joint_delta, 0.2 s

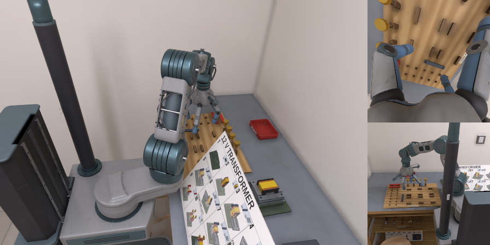R joints -11 -50 19 98 1 64 -95, 412 370 114, 0 -2 -100, -91 42 -1, 100, tips 0 -60 157, 124 0 138, 0 60 157, -124 0 139. Torso joints 577. Base. Camera 186 -508 764, 13 79 -60, 99 -15 2

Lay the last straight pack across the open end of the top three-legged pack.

R480475524490488478404501i500500500m500500500r501500500 B500500500
